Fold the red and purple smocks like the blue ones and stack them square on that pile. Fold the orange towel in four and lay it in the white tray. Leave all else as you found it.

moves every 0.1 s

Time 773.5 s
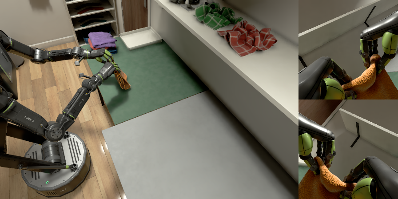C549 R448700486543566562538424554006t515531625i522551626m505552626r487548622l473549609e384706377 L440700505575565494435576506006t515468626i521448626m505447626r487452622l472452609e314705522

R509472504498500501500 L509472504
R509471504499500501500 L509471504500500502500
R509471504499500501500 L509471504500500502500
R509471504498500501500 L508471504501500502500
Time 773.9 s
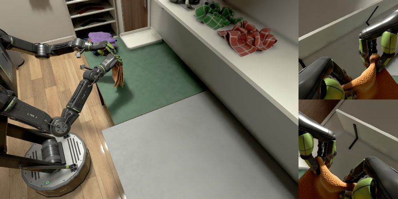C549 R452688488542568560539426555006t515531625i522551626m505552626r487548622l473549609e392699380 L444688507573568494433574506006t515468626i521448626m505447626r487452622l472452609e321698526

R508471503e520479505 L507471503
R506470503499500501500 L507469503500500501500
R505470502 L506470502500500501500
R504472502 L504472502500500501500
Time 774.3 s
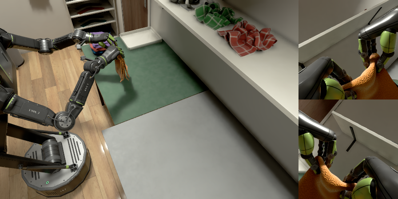C549 R456675490541569559540427556006t515531625i522551626m505552626r487547622l473549609e399691382 L447676508572569494431572506006t515468626i521448626m505447626r487452622l472452609e328691529

R503475501 L503476501
R502481501499500500500 L502481501
R500486500 L501486500
R499492500 L499492500
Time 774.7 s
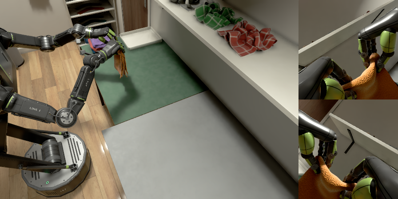C549 R457668490541569559540428557006t515531625i522551626m505552626r487547622l473549609e403686383 L448668508572569494431572506006t515468626i521448626m505447626r487452622l472452609e331687531

hold
hold
hold
hold
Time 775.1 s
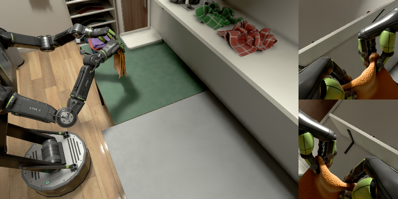C549 R457668490541569559540428557006t515531625i522551626m505552626r487547622l473549609e403686384 L448668508572569494431572506006t515468626i521448626m505447626r487452622l472452609e331687531

hold
hold
R498499499
hold
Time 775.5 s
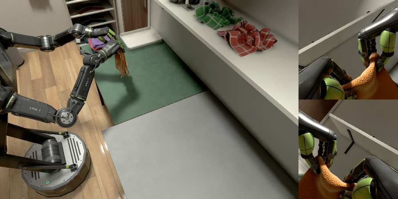C549 R456668490541569559540428557006t515531625i522551626m505552626r487547622l473549609e403686384 L448668508572569494431572506006t515468626i521448626m505447626r487452622l472452609e331687531

hold
hold
hold
hold
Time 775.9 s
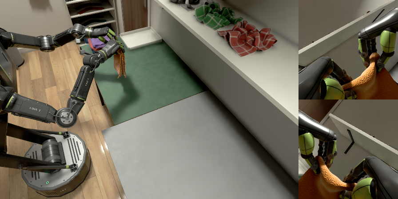C549 R456668490541569559540428557006t515531625i522551626m505552626r487547622l473549609e403686384 L448668508572569494431572506006t515468626i521448626m505447626r487452622l472452609e331687531

hold
hold
hold
hold
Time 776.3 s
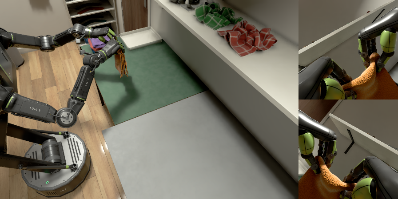C549 R456668490541569559540428557006t515531625i522551626m505552626r487547622l473549609e403686384 L448668508572569494431572506006t515468626i521448626m505447626r487452622l472452609e331687531

hold
hold
hold
hold
